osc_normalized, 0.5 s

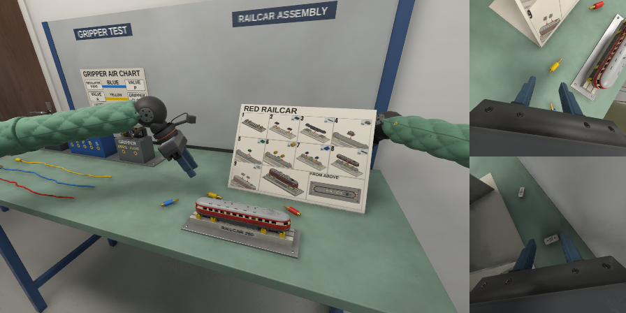R 999 -154 50, 17 62 -76, 97 -26 0, 48. L 641 244 98, 24 -40 -88, -87 -50 0, 47. Base. Camera 156 -158 405, 81 42 -40, 45 -89 -3

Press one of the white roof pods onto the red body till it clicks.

[0.000, 0.000, 0.000, 0.000, 0.000, 0.000, 0.12, 0.244, 0.560, -0.043, -0.246, -0.180, 0.263, 0.15, 0.000, 0.000, 0.000]
